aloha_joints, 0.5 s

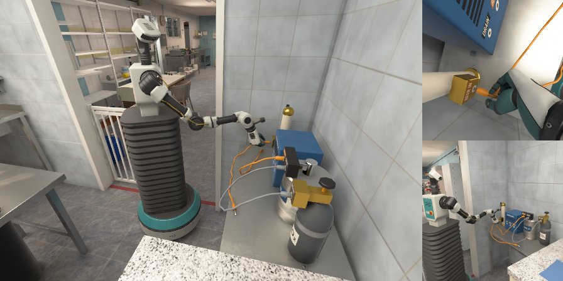R joints 40 3 57 -5 -67 135, 688 -286 85, 78 33 -53, -22 -65 -73, 5, tips 15 32 124, 15 60 126, 6 43 74, -10 40 66, -22 39 59. Torso joints 392. Base. Camera 101 -1275 711, 19 85 -49, 97 -23 -1
[0.704, 0.053, 0.997, -0.083, -1.169, 2.355, 0.05, 0.015, 0.032, 0.124, 0.015, 0.060, 0.126, 0.006, 0.043, 0.074, -0.010, 0.040, 0.066, -0.022, 0.039, 0.059, 0.392, 0.000, 0.000, 0.000]

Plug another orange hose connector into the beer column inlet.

[0.705, 0.052, 0.995, -0.084, -1.169, 2.355, 0.00, 0.015, 0.038, 0.124, 0.016, 0.057, 0.125, 0.006, 0.043, 0.074, -0.010, 0.041, 0.066, -0.021, 0.039, 0.059, 0.392, 0.000, 0.000, 0.000]
